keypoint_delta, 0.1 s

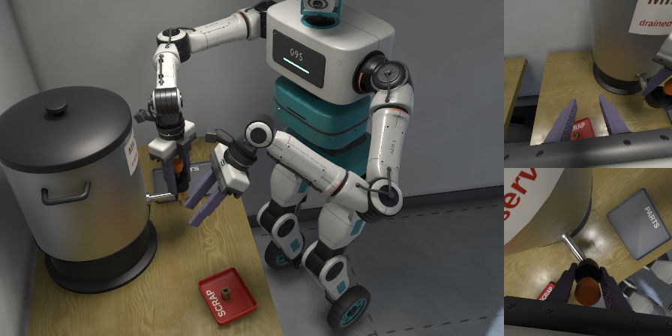R -206 889 964, 0 100 0, 52 0 85, 47. L -147 827 796, -61 77 -17, -27 0 96, 48. Base. Camera 1837, -1 66 75, 100 1 0

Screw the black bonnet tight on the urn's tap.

R501500499493499518506499483 L500500500 B500500500
